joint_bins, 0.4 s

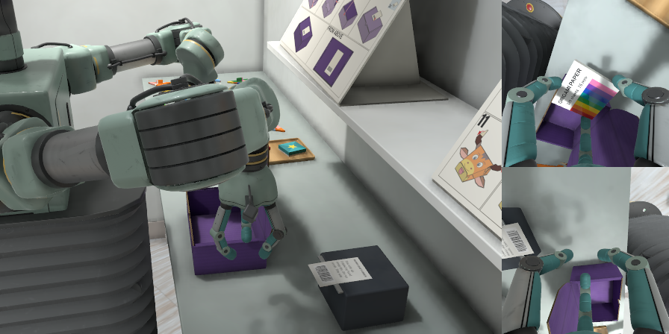R joints 123 47 -120 127 -101 88 87, 386 -220 879, 0 0 -100, -76 65 0, 44, tips 0 -30 147, 26 15 147, -26 15 147. L joints 92 33 -80 129 -124 121 112, 366 115 878, 1 1 -100, 55 84 1, 84, tips 0 53 146, 41 -24 146, -43 -25 146. Torso joints 231. Base. Camera 225 -938 1386, 20 87 -44, 97 -22 1

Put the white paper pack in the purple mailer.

128 128 128 128 128 128 128 79 128 128 128 128 128 128 128 128 128 128 80 122 95 118 126 143 124 128 128 128 128 128 128 128 128 128 128 128 128 128
